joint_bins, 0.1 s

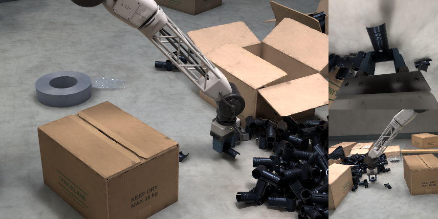R joints -31 100 19 20 5 44 55, 918 547 41, -6 4 -100, -47 -88 0, 45. Camera 1211 -1079 1085, -26 84 -48, 95 30 1

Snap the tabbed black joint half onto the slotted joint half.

128 123 132 132 126 127 105 96
